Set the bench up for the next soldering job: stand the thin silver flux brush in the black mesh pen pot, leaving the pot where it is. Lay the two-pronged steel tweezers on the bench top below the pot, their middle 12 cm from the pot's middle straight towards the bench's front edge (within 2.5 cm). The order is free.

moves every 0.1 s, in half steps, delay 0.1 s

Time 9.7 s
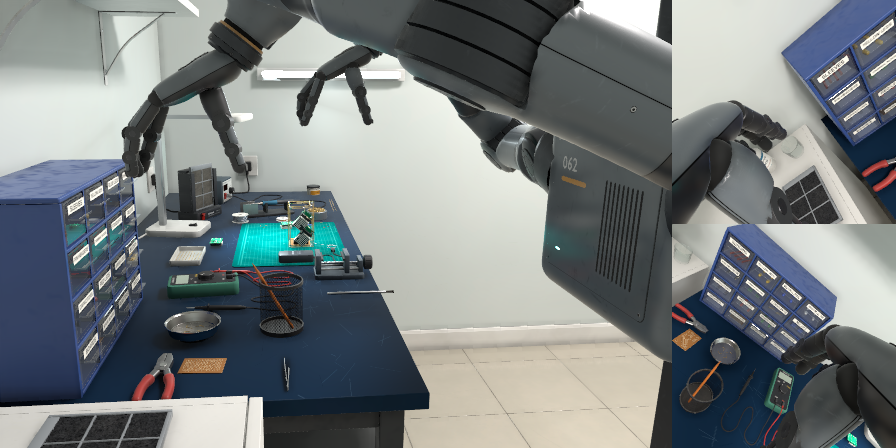C514 R502513520500600500401500490096t517487622i529606624m506607625r482607621e590526539 L457521423500600500599500510096t517513622i529394623m506393625r482393621e525488349

hold
Rm500498500
Rm500481499r501490501
Rm500456486r504458495
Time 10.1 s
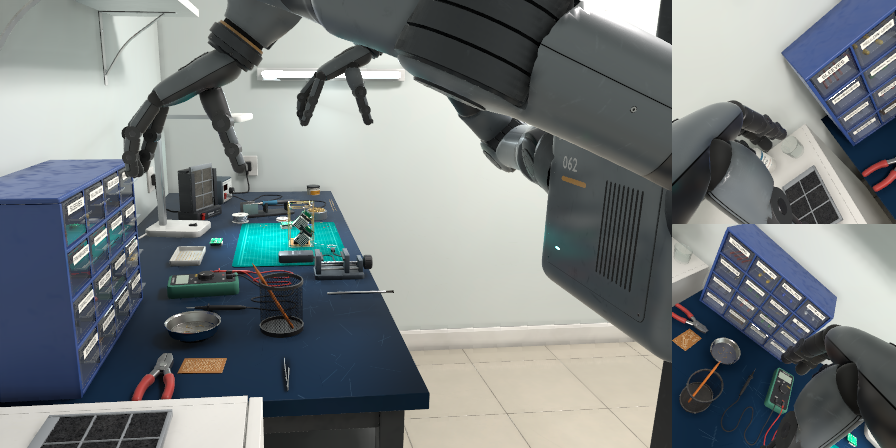C514 R502513520500600500401500490096t517487622i529606624m506601625r482604621e590526539 L457521423500600500599500510096t517513622i529394623m506393625r482393621e525488349

Ri500499500m500446464r505437468
Rm500460458r503450449
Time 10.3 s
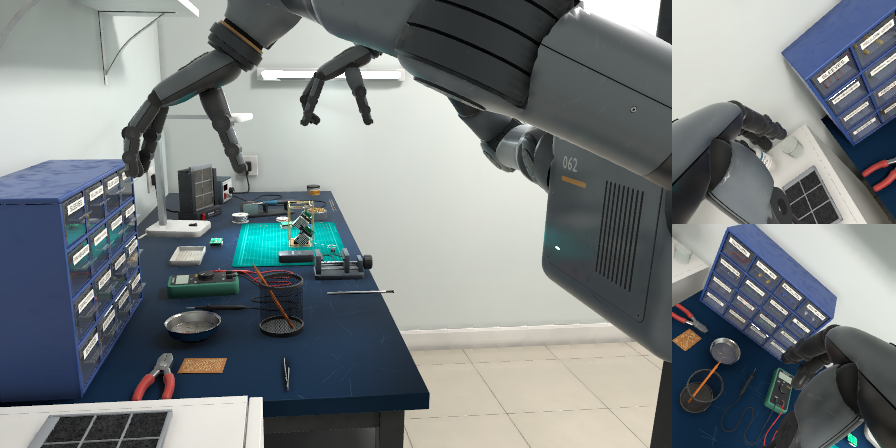C514 R502513520500600500401500490085t517487622i529606624m506572616r485576620e589526539 L457521423500600500599500510096t517513622i529394623m506393625r482393621e525488349

Rm500483470r501479455
hold
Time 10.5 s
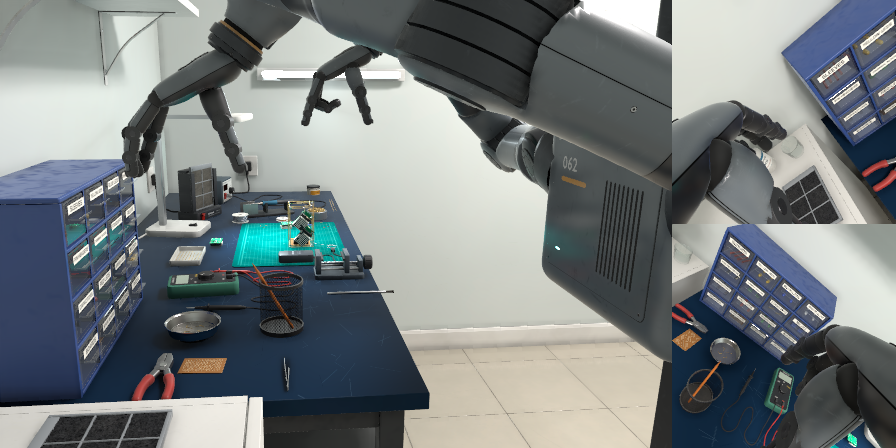C514 R502513520500600500401500490071t517487622i529605624m506545582r487540574e589526539 L457521423500600500599500510096t517513622i529394623m506393625r482393621e525488349

Rm500499494r500500493
Rm500500496
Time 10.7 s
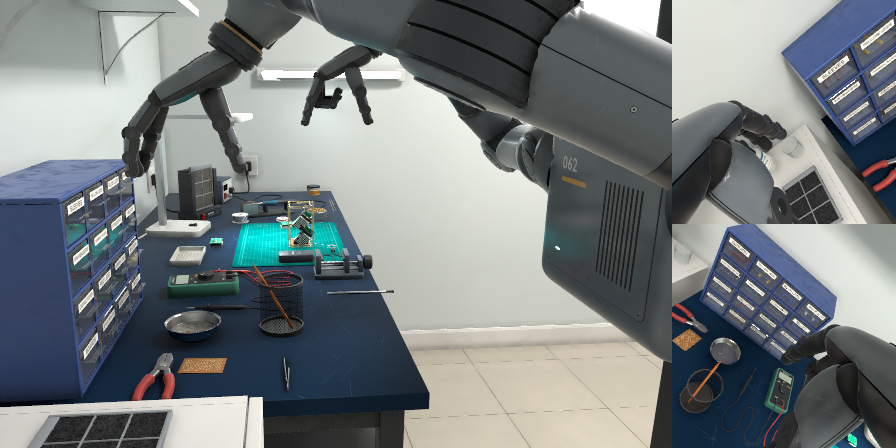C514 R502513520500600500401500490071t517487622i529605624m506544578r487540568e589526539 L457521423500600500599500510096t517513622i529394623m506393625r482393621e525488349

R500494500m500500497r500500499 L500494500
R500482500e500482500 L500482500e500482500
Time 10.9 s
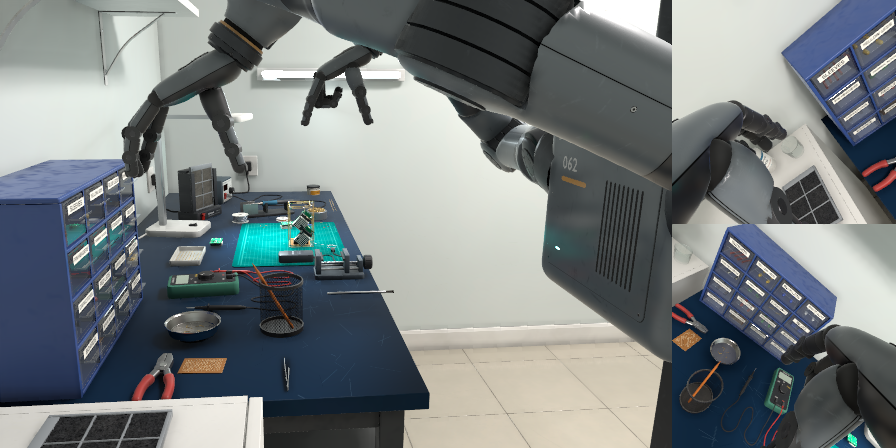C514 R502513520500600500401500490071t517487622i529605624m506544576r487540567e589526539 L457521423500600500599500510096t517513622i529394623m506393625r482393621e525488349

R500466500e502466500 L500466500e500466498
R502454498e500456500 L502454500e500456500
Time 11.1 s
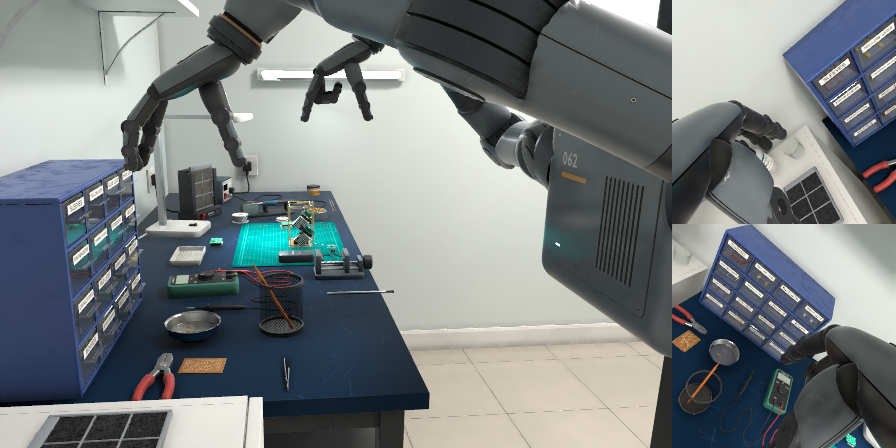C514 R502510520500600500401500490071t517487622i529605624m506544575r487540567e589525539 L457518423500600500599500510096t517513622i529394623m506393625r482393621e525486349

R502448498e496452501 L502448500e502454502
R500450500e496454501 L500450500e502456502
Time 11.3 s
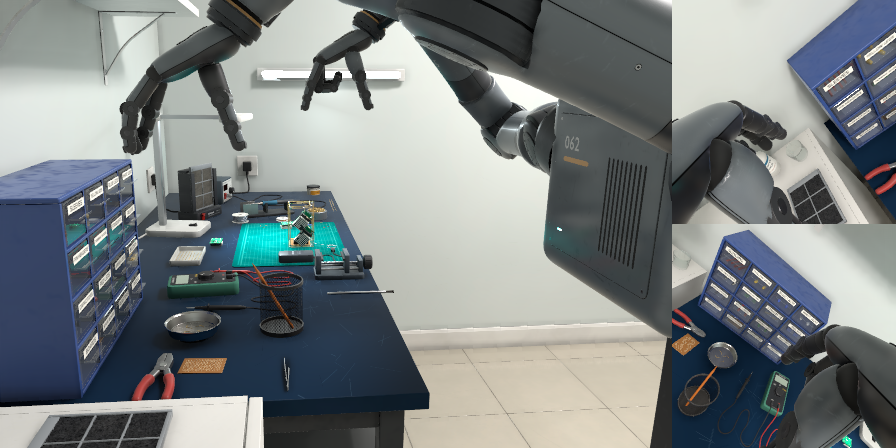C514 R502503520500600500401500490071t517487622i529605624m506544575r487540567e589517539 L457511423500600500599500510096t517513622i529394623m506393625r482393621e525478349

R500460500e500460500 L500460498e500460500
R500464500e502462500 L500464500e500462498
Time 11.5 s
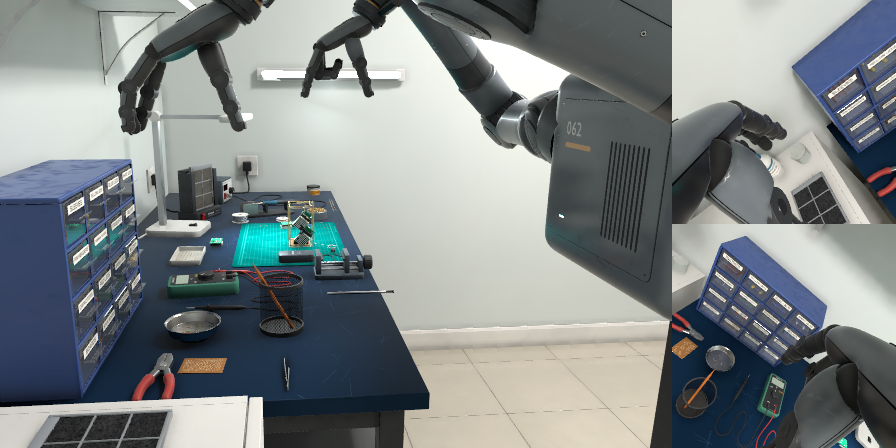C514 R502499520500600500401500490071t517487622i529605624m506544575r487540567e589512539 L457506423500600500599500510096t517513622i529394623m506393625r482393621e526474349

R500460500e500460500 L500460500e500460500
R502460500e500462500 L502462500e500460500
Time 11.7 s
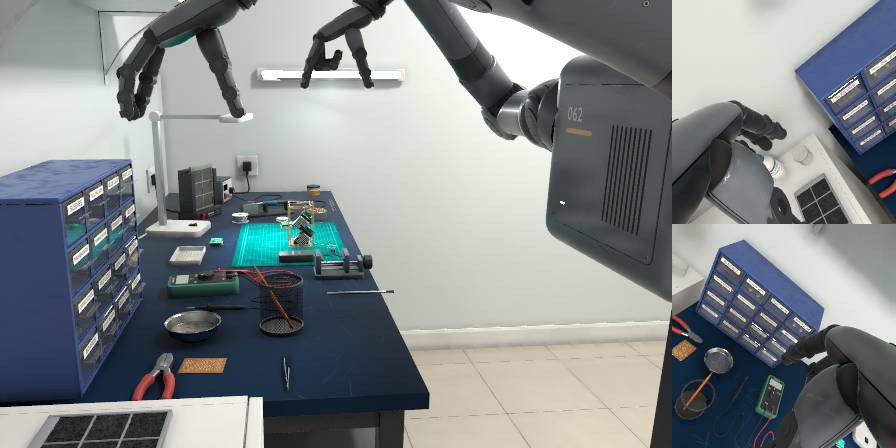C514 R502496520500600500401500490071t517487622i529605624m506544575r487540567e589510539 L457503423500600500599500510096t517513622i529394623m506393625r482393621e525472349

R502472500e506470499 L502472498e499466496
Le497482496
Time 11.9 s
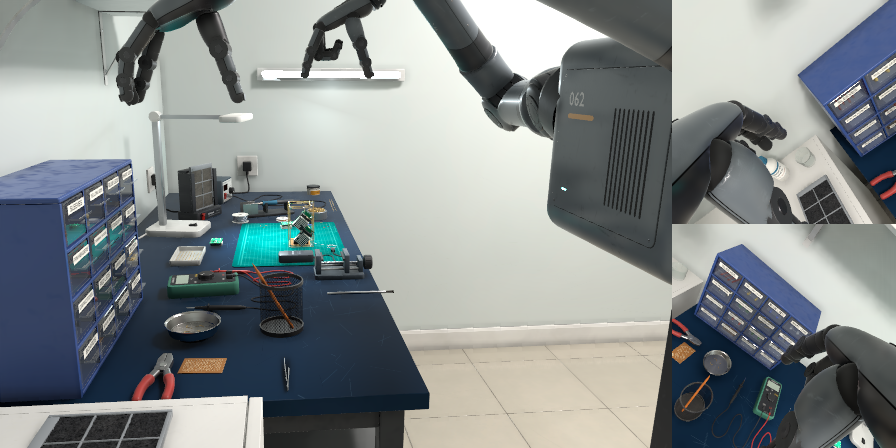C514 R502491520500600500401500490071t517487622i529605624m506544575r487540567e589504539 L457499423500600500599500510096t517513622i529394623m506393625r482393621e525466349

hold
hold
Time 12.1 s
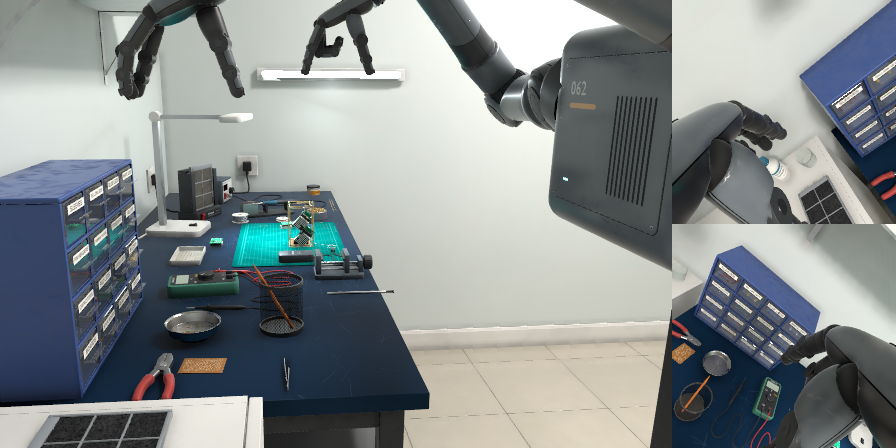C514 R502491520500600500401500490071t517487622i529605624m506544575r487540567e590504539 L457499423500600500599500510096t517513622i529394623m506393625r482393621e525465348

hold
hold
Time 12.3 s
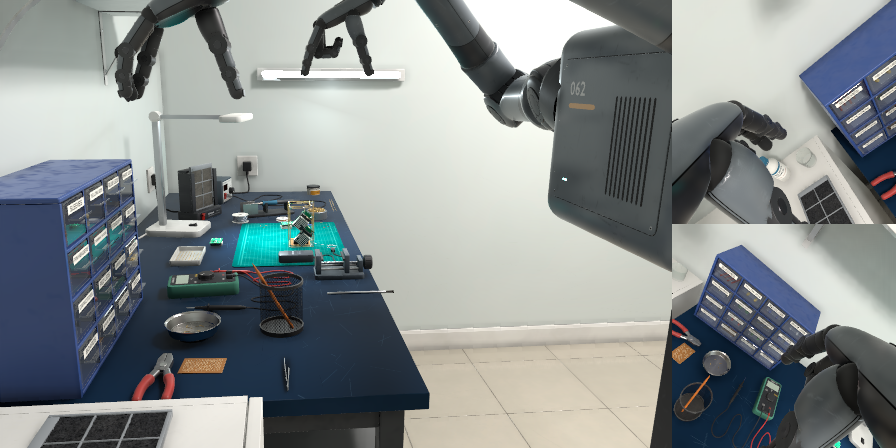C514 R502491520500600500401500490071t517487622i529605624m506544575r487540567e590504539 L457499423500600500599500510096t517513622i529394623m506393625r482393621e525465348

R505512503500508500500t500503501i499492501
R505532507500516500500t500508502i499486502
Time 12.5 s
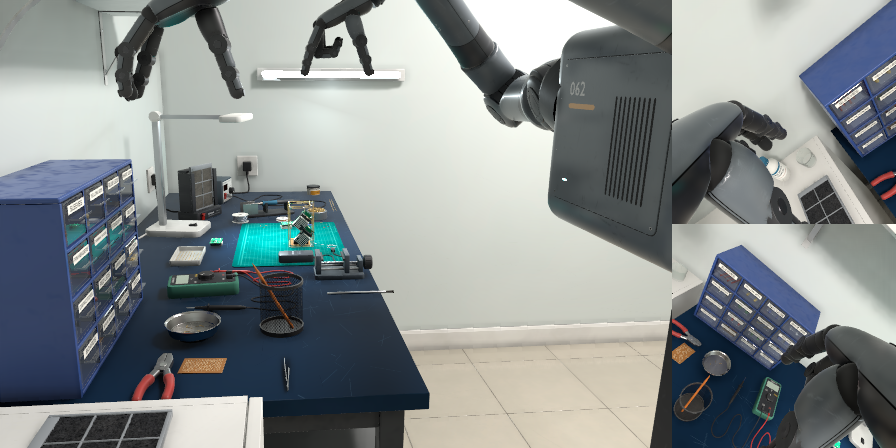C514 R502492520500600500400500492069t517488622i529602624m506544575r487540567e590505539 L457499423500600500599500510096t517513622i529394623m506393625r482393621e525465348

R509550513500524500500t500512501i499485497
R511562516500530500500t500511501i499487492
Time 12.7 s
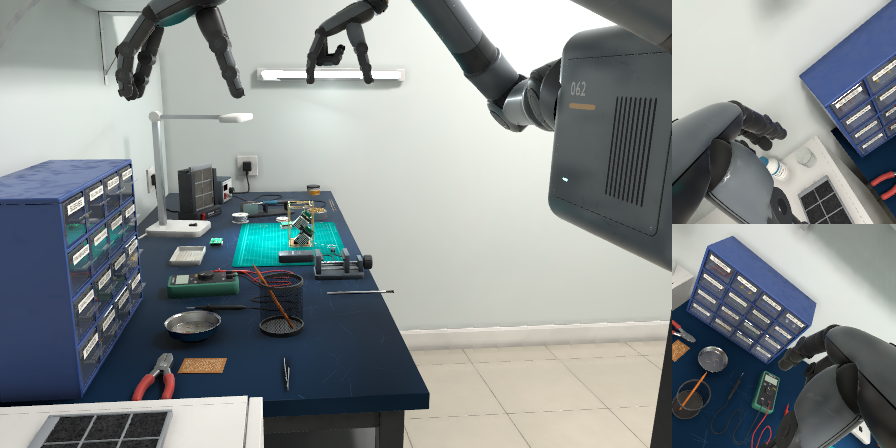C514 R503497522500600500400500501056t517495624i528591624m506544575r487540567e593508539 L457498423500600500599500510096t517513622i529394623m506393625r482393621e525465348

R512572518500534500500t500510497i499488486
R512574520500538500500t500511491i499489488
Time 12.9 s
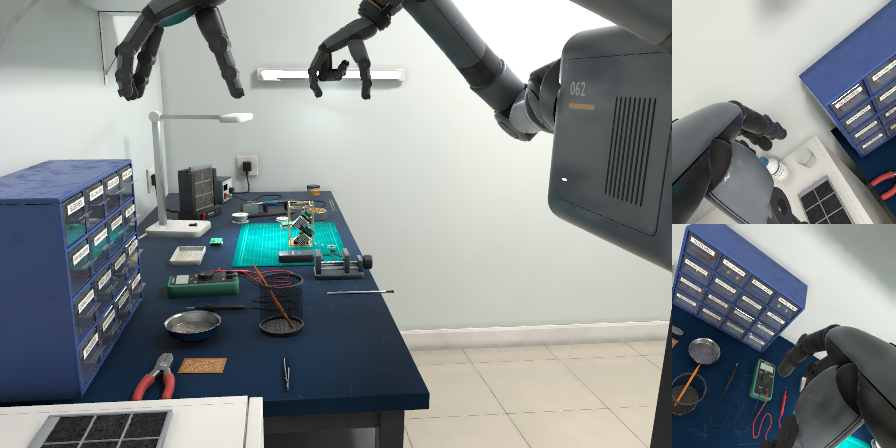C514 R504505524500600499401500514044t517502623i527582616m506544575r487540567e598513537 L457498423500600500599500510096t517513622i529394623m506393625r482393621e525465348

R514576520502538500500t500512485i499490493 L500500500
R514576518502536500500t500511487i499490498
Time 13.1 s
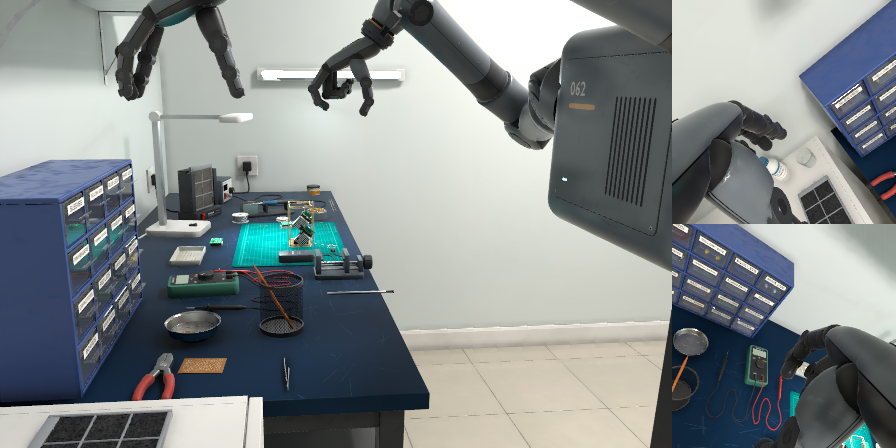C514 R505512525500600499403500525035t517509618i527576610m506544575r487540567e600515537 L457498423500600500599500510096t517513622i529394623m506393625r482393621e525465348

R512574518500536500500t500510492i499494499e544514485
R512576520500538500500t500510497i499495499
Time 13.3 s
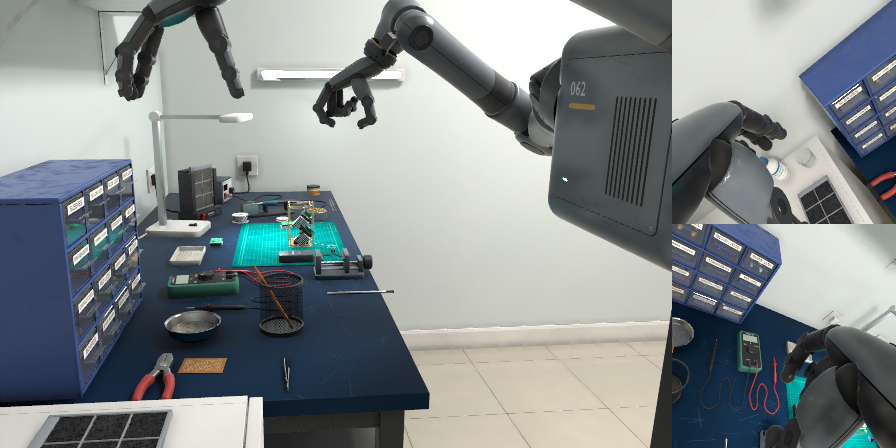C514 R507520527500600500407500538025t517516609i526570609m506544575r487540567e605518535 L457499423500600500599500510096t517513622i529394623m506393625r482393621e525465349

R514576520502536500500t500509500i500498500
R514576518502536500500t501503499i500495498m500500499r500500499
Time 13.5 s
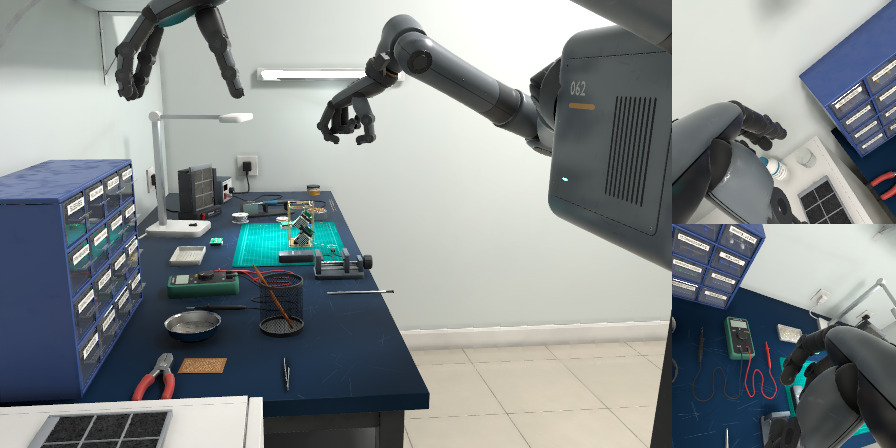C514 R509531530500600500416500554016t517523608i526567609m506544575r487540567e611520533 L457499423500600500599500510096t517513622i529394623m506393625r482393621e525465349

R514576518500538500500t500497500i500498500m500499500
R512576520500538500500t500501500m500499500
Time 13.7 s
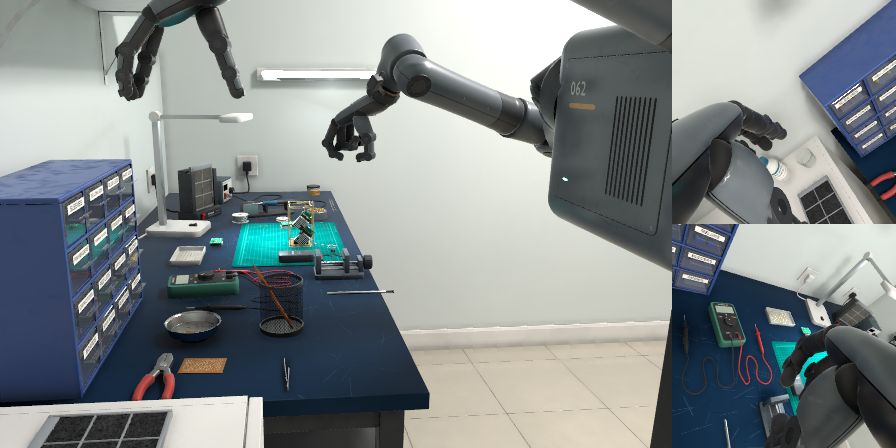C514 R510537532500600500422500563014t518524607i526565608m506544575r487540567e613520532 L457499423500600500599500510096t517513622i529394623m506393625r482393621e525465349

R512576520502536500500t500503500e515498495
R512574518502536500500t500504500r500500501e510498498
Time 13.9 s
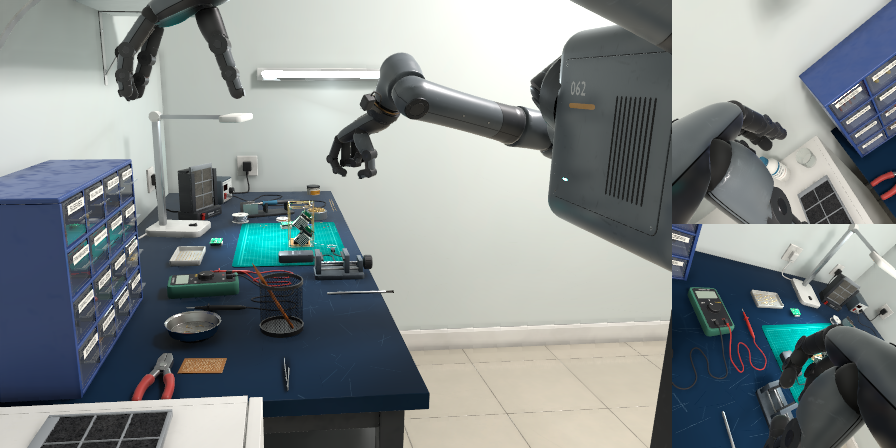C514 R511545534500600499432500573014t517524608i526565609m506543575r487540566e615521531 L457499423500600500599500510096t517513622i529394623m506393625r482393621e525465349

R514574518500536500500t500506498i499494498m500501499r500500499e502504498
R514576520500538500500t501512495i499487494m500500497r500500497e498510498
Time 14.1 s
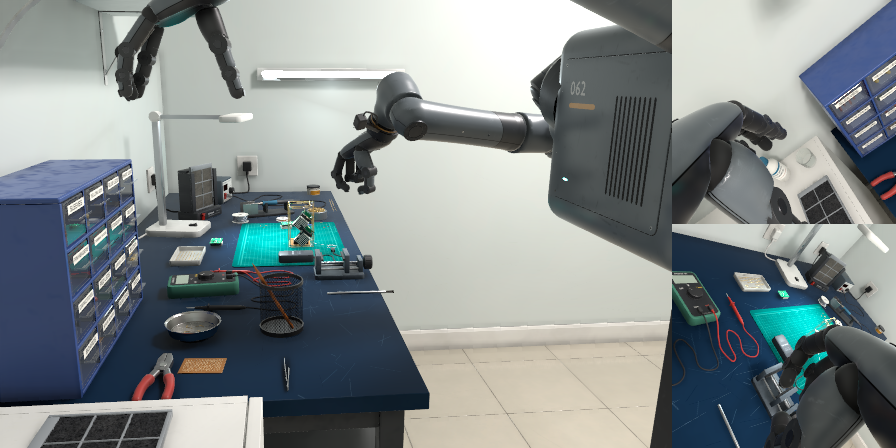C514 R512554536500600500443500582011t518526607i526565609m506543575r487540567e616521530 L457499423500600500599500510096t517513622i529394623m506393625r482393621e525465349

R514576520502538500500t500501500i500499500m500501500r500500501e492512500
R512576520502536500500t500496502i501506503m500500501r500500502e487518498
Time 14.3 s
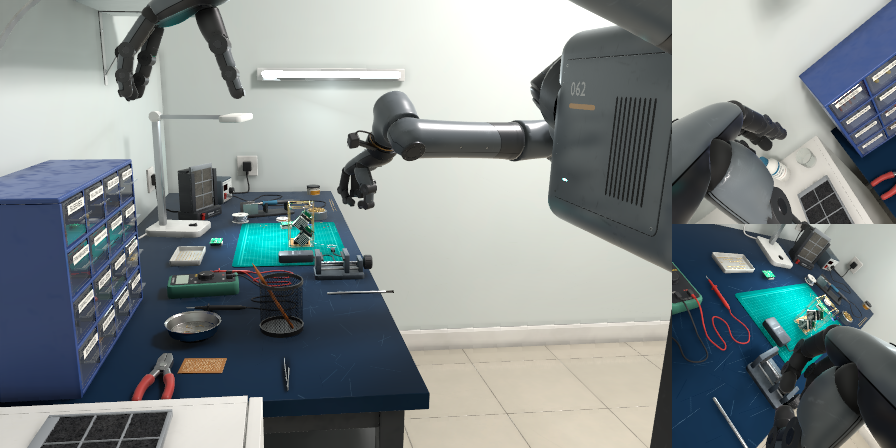C514 R514564539500600500459500591000t518533605i525557605m506544573r487540565e615523530 L457499423500600500599500510096t517513622i529394623m506393625r482393621e525465349

R512574520500536500500t499494503m500500502r500500502e485518499
R512574518500536502500
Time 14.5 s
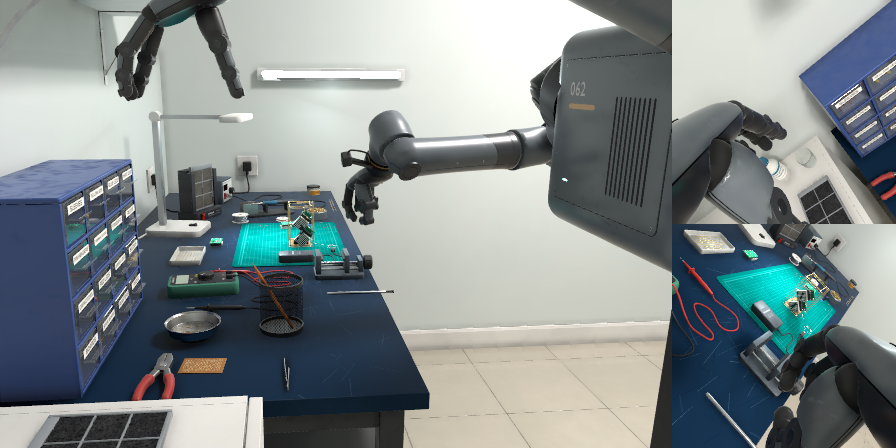C514 R516573541500600500472500596009t518528607i526564609m506544575r487540567e613525530 L457499423500600500599500510096t517513622i529394623m506393625r482393621e525465349

R514574518502536502500
R514574518500536500500
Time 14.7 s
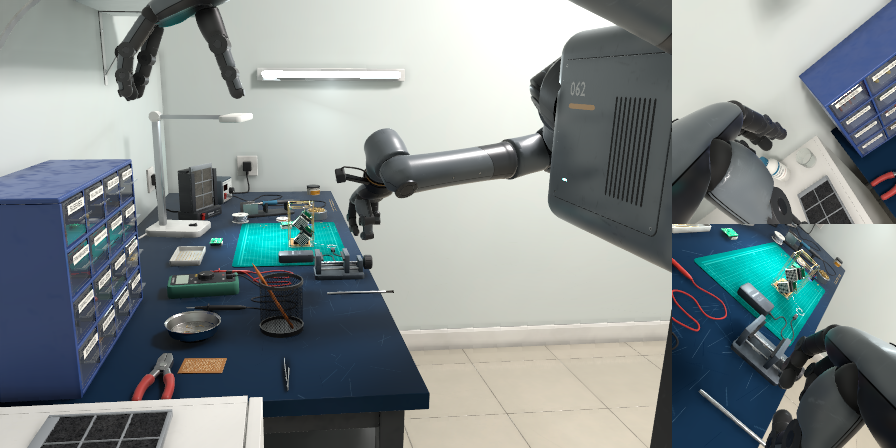C514 R517579542500600500482500598010t517528608i526565609m506544575r487540567e612526530 L457499423500600500599500510096t517513622i529394623m506393625r482393621e525465349

R512570518500534500500
R511562516500532500500e480528492
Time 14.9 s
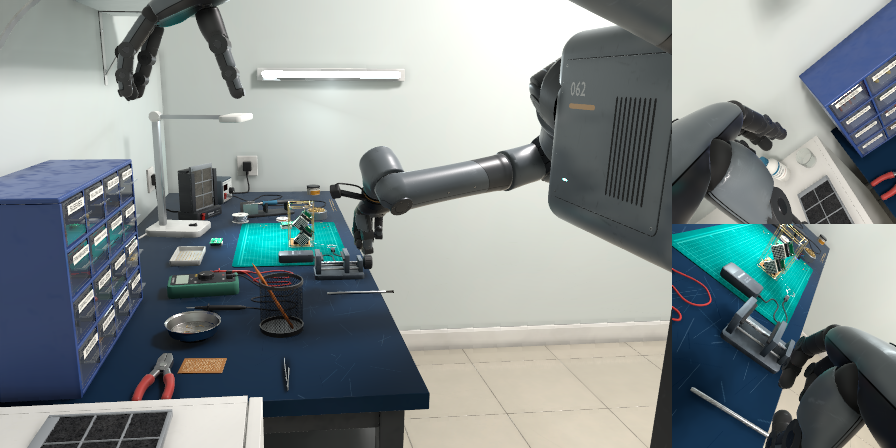C514 R518589545500600500499500600010t517527608i526565609m506544575r487540567e609532528 L457499423500600500599500510096t517513622i529394623m506393625r482393621e525465349

R508548511500524500500
R505532507500516500500
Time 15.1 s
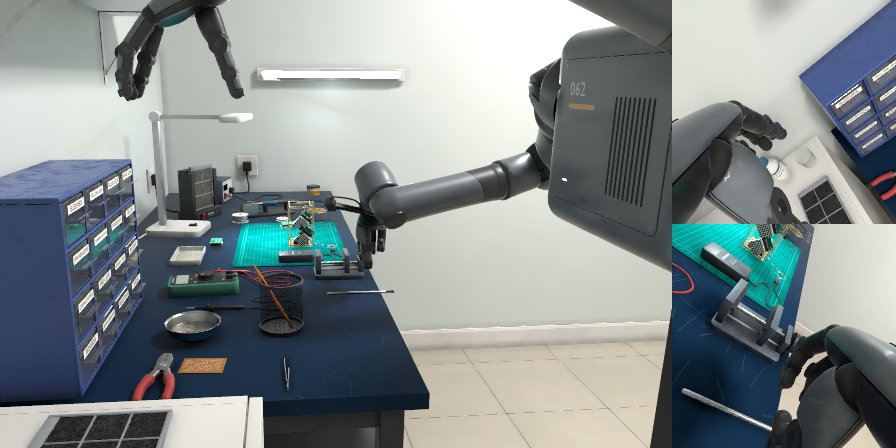C514 R519595546500600500509500600010t517527608i526565609m506544575r487540567e607535527 L457499423500600500599500510096t517513622i529394623m506393625r482393621e525465349

R503514504
hold
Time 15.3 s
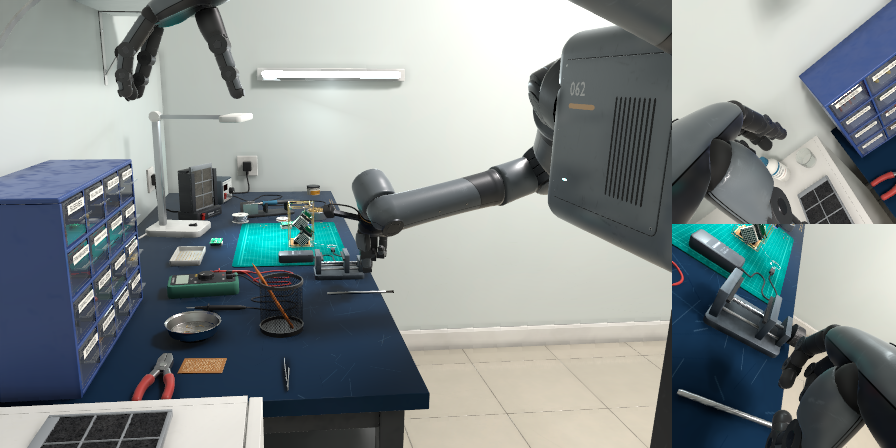C514 R520597547500600500512500599010t517527608i526565609m506544575r487540567e607536527 L457499423500600500599500510096t517513622i529394623m506393625r482393621e525465349

hold
R500500500
R502502500
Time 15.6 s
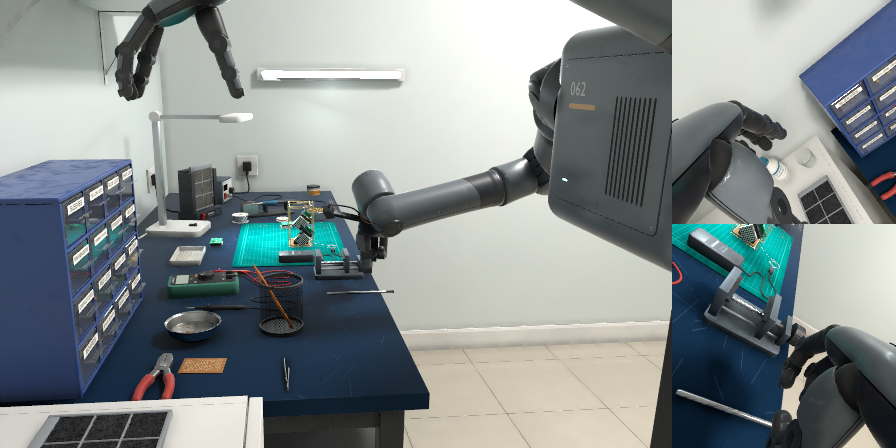C514 R520597547500600500512500599010t517527608i526565609m506544575r487540567e607536527 L457499423500600500599500510096t517513622i529394623m506393625r482393621e525465349

R513512502
R525524501
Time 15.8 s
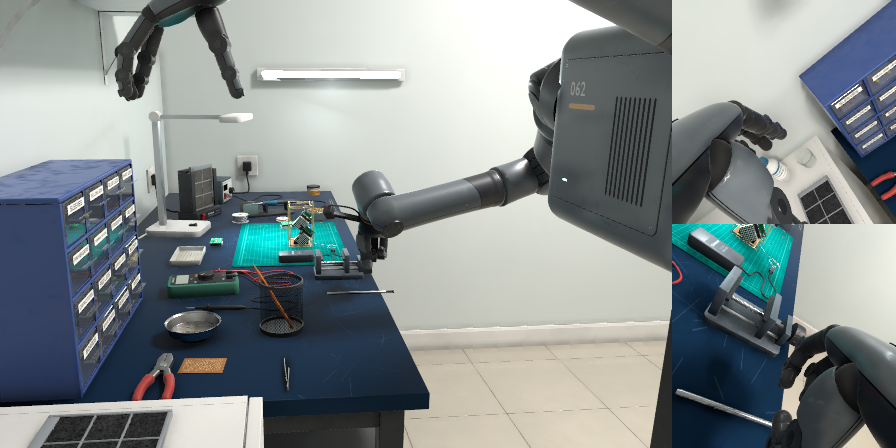C514 R520597547500600500512500599010t517527608i526565609m506544575r487540567e607536527 L457499423500600500599500510096t517513622i529394623m506393625r482393621e525465349

R533534502500498500500
R533538502
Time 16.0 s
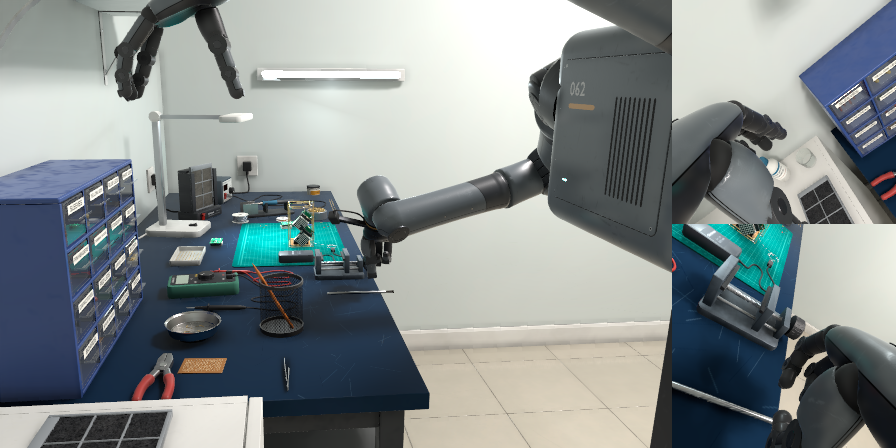C514 R524601547500600500511500599010t517527608i526565609m506544575r487540567e611536525 L457499423500600500599500510096t517513622i529394623m506393625r482393621e525465349

R523538502500498500500
R510534500
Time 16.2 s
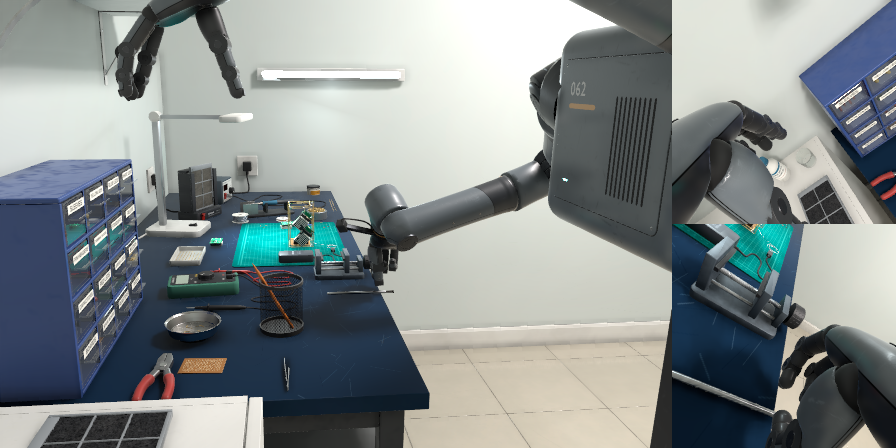C514 R527606548500600500511500599010t517527608i526565609m506544575r487540567e613536524 L457498423500600500599500510096t517513622i529394623m506393625r482393621e525465349

R502526500e496502501
R500520500
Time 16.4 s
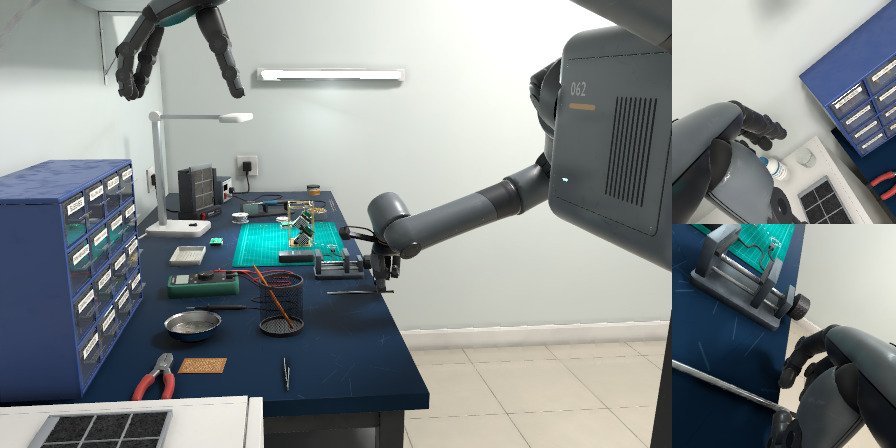C514 R527608547500600500510500599010t517527608i526565609m506544575r487540567e613537524 L457499423500600500599500510096t517513622i529394623m506393625r482393621e525465349

R500514500
R500512498
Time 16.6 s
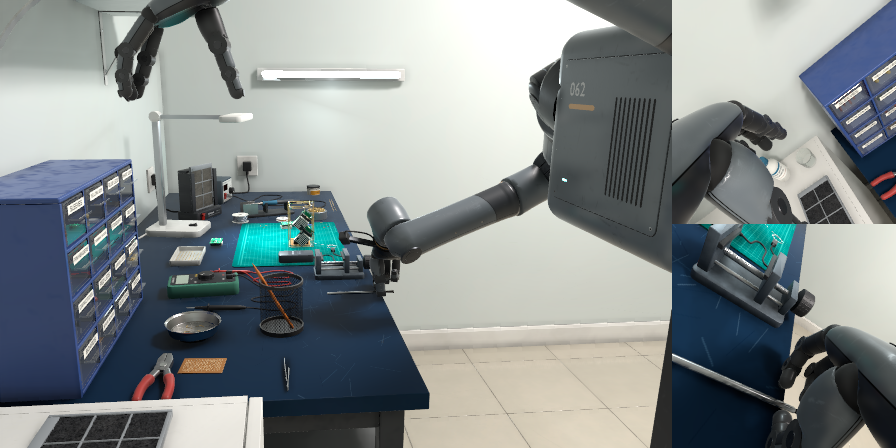C514 R527610548500600500510500599010t517528607i526565609m506544575r487540567e612537524 L457499423500600500599500510096t517513622i529394623m506393625r482393621e525465349

hold
hold
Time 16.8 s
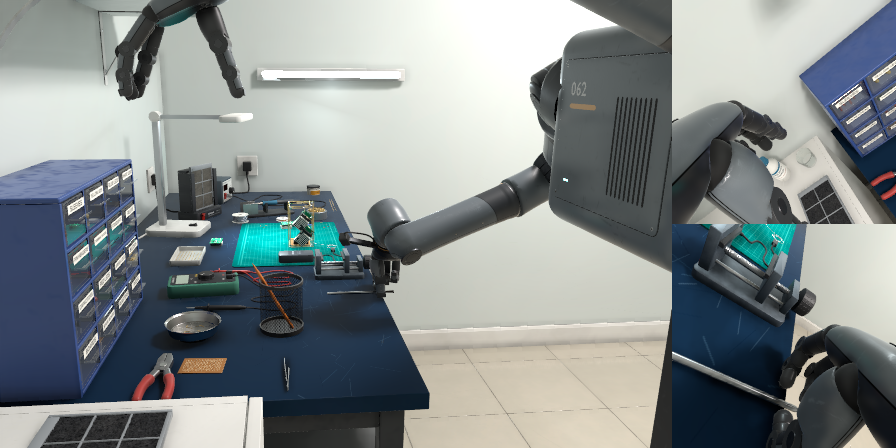C514 R527610547499600500510500599010t517528607i526565609m506544575r487540567e612537524 L457498423500600500599500510096t517513622i529394623m506393625r482393621e525465349

hold
R500504500t500504501i499495500
R500502500
Ri499495500
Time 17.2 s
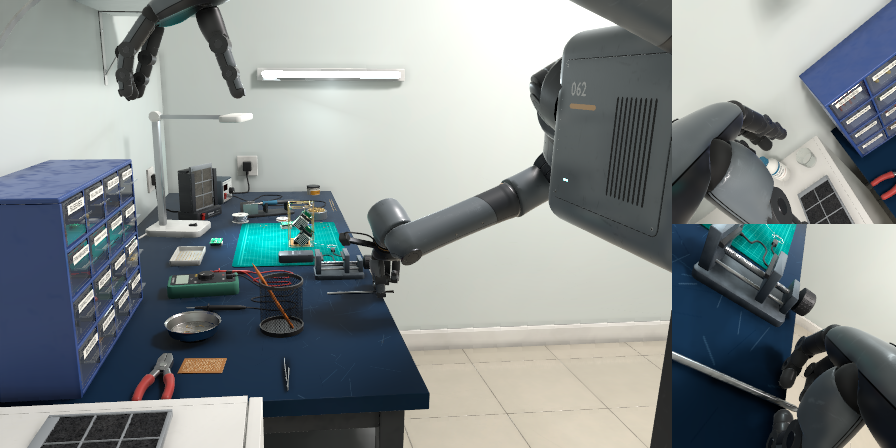C514 R527610547499600500510500599009t517529607i526564609m506544575r487540567e612537524 L457498423500600500599500510096t517513622i529394623m506393625r482393621e525465349

Ri499495500
Rt500501500i499495500
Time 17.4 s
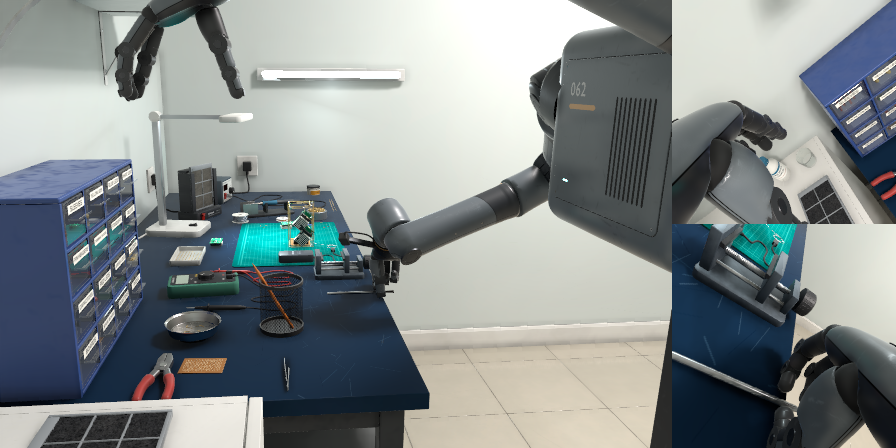C514 R527610547500600500510500599004t517531607i525560609m506544575r487540567e612537524 L457499423500600500599500510096t517513622i529394623m506393625r482393621e525465349

R502502502t500502500i499495500
Rt500503500i499495500
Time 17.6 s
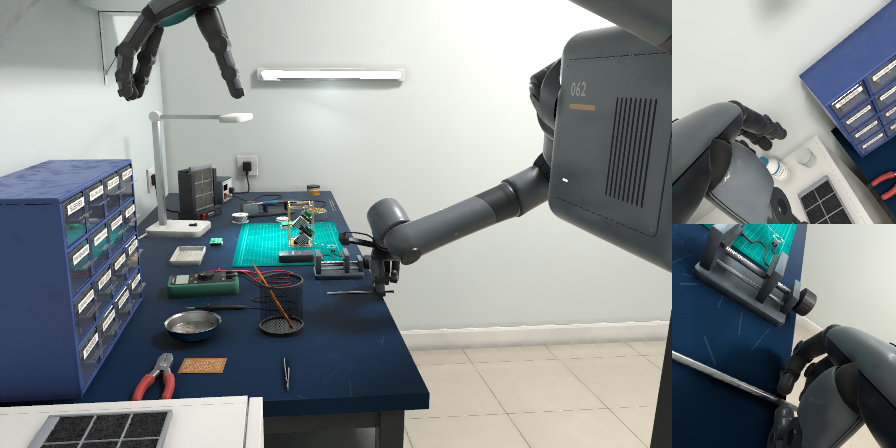C514 R527610547500600500510500599001t517532607i525556609m506544575r487540567e612537524 L457499423500600500599500510096t517513622i529394623m506393625r482393621e525465349

Rt500504500i499495500
Rt500504500
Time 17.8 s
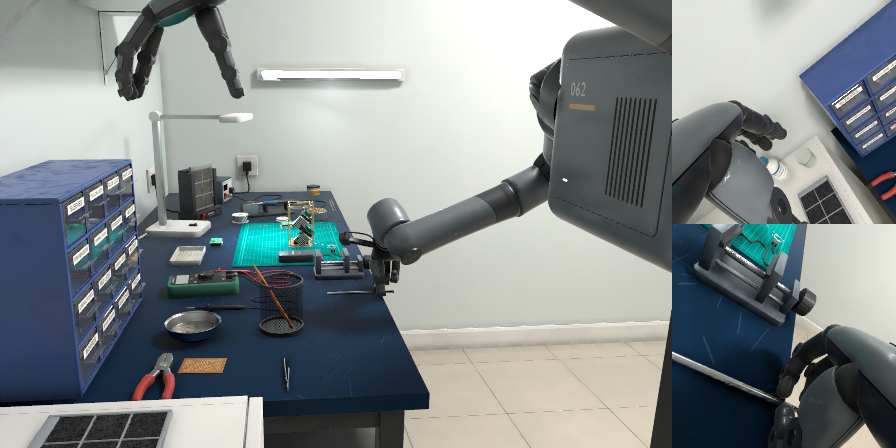C514 R527610548500600500510500599000t517534607i524553609m506544575r487540567e612537524 L457499423500600500599500510096t517513622i529394623m506393625r482393621e525465349

Rt500501500i500500501
Rt501501499i500498498m500500499r500500499
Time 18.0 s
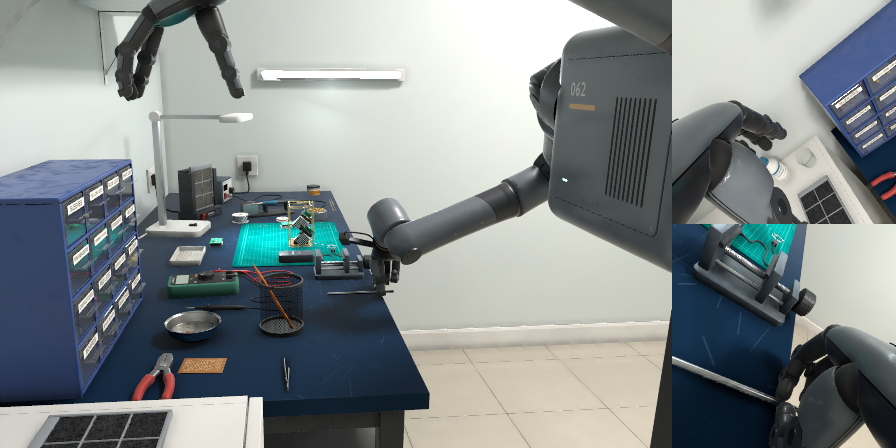C514 R527610548500600500510500599000t517535607i524552609m506544575r487540567e612537524 L457498423500600500599500510096t517513622i529394623m506393625r482393621e525465349

Rt501502498i500497497m500500497r500500497
Ri500497498
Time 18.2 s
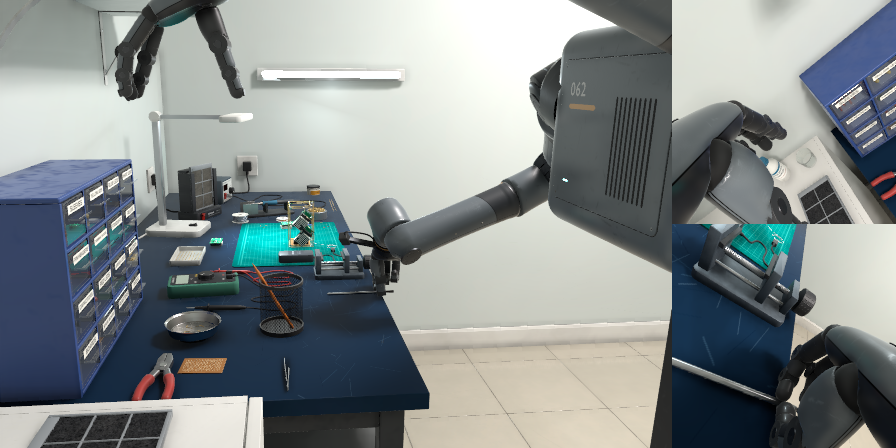C514 R527610547500600500510500599000t517535607i524552609m506544575r487540567e612537524 L457498423500600500599500510096t517513622i529394623m506393625r482393621e525465349

R500500500t501503499i500496498m500500497r500500497
R500492498m500500497r500500497
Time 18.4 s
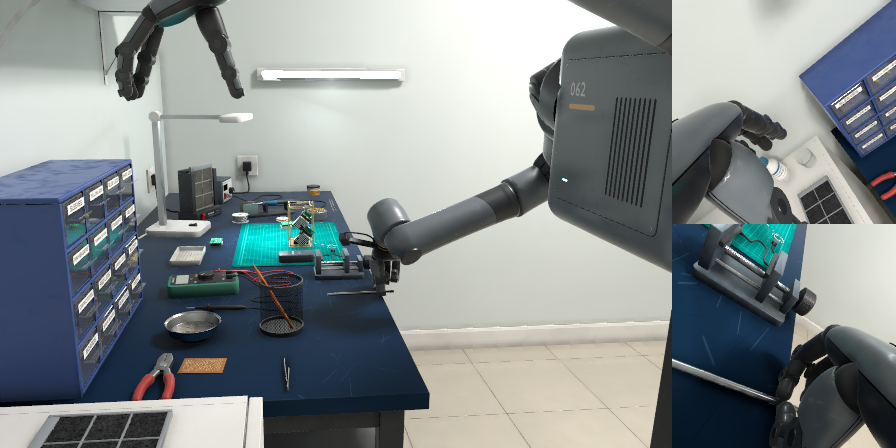C514 R527611548500600500510500599000t517535606i524551608m506544573r487540564e612537524 L457499423500600500599500510096t517513622i529394623m506393625r482393621e525465349

R500486498m500500497r500500497
R500482500m500500497r500500497
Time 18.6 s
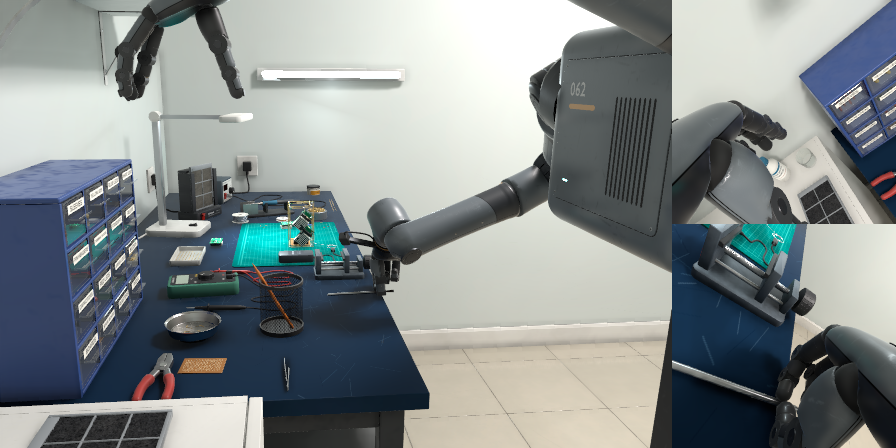C514 R527609547500600500510500599000t517535607i524551609m506544570r487540562e612537524 L457499423500600500599500510096t517513622i529394623m506393625r482393621e525465349

R500480500
R500474500i500497498m500500497r500501498
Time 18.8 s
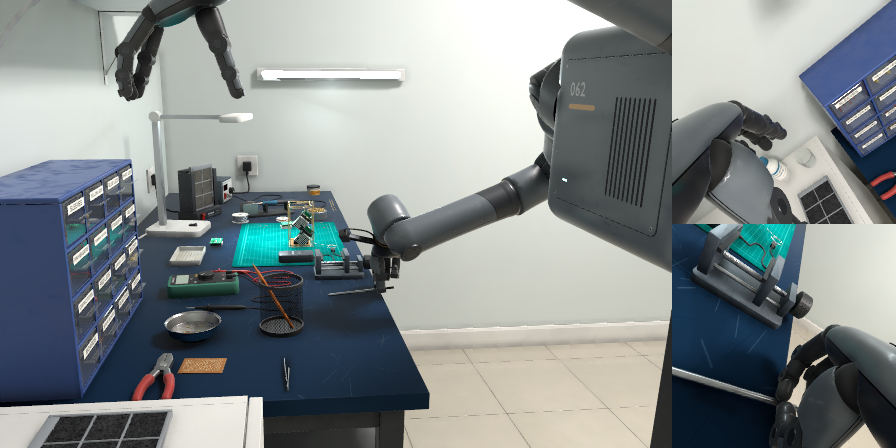C514 R527608547500600500510500599000t517535607i524551608m506544569r487540561e612537524 L457499423500600500599500510096t517513622i529394623m506393625r482393621e525465349

R500468500
R500464500e505484507
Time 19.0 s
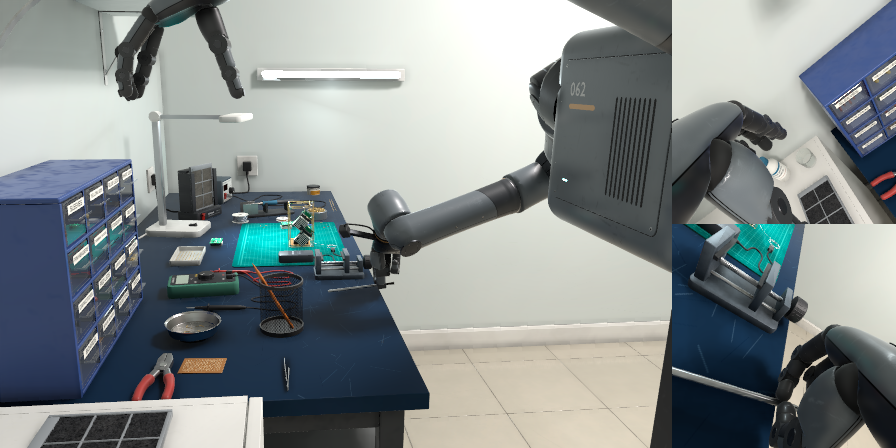C514 R527604547500600500510500599000t517535607i524551609m506544567r487541559e613535525 L457499423500600500599500510096t517513622i529394623m506393625r482393621e525465349

R500468500m500501499r500501499
R500480500
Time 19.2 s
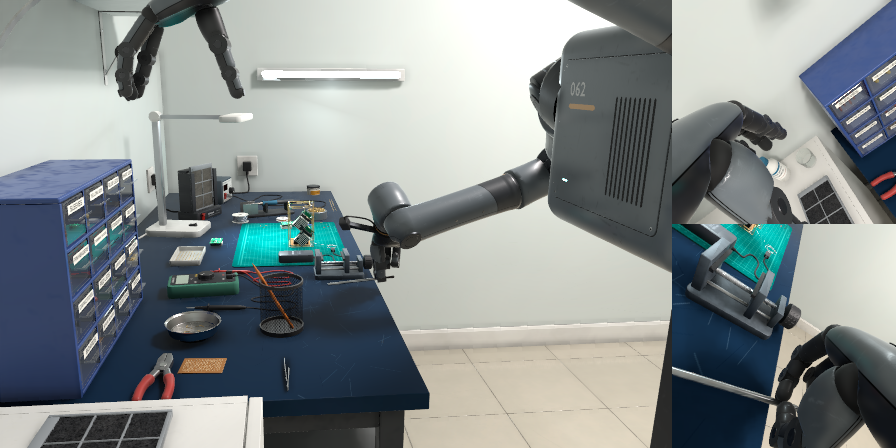C514 R527601547500600500510500599000t517535607i524551609m506544566r487541559e614534525 L457498423500600500599500510096t517513622i529394623m506393625r482393621e525465349

hold
hold
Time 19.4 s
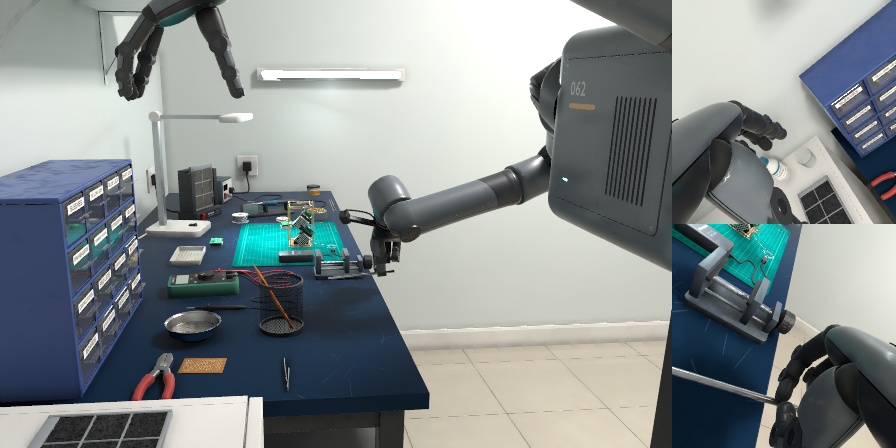C514 R527599547500600500510500599000t517535607i524551609m506545565r487542558e614534525 L457499423500600500599500510096t517513622i529394623m506393625r482393621e525465349

hold
R493490495506494499500
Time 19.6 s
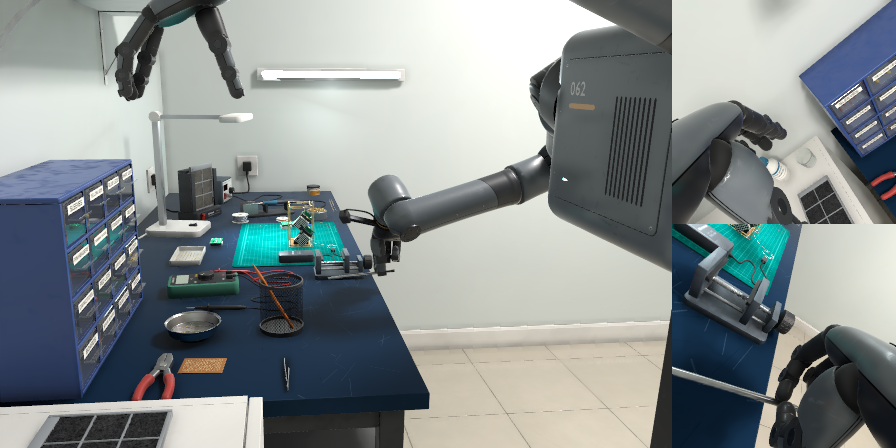C514 R527599547500600500510500599000t517535607i524551609m506545565r487542558e614534525 L457499423500600500599500510096t517513622i529394623m506393625r482393621e525465349

R486478489511488496500
R480468481515482495500
